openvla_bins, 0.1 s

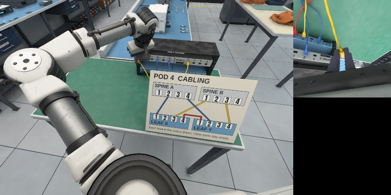R -45 -193 648, -19 35 92, -87 37 -33, 13. Base. Head -10 50. Camera 595, 0 -64 -77

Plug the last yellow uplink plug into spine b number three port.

147 125 129 128 136 138 0 128 128 128 128 128
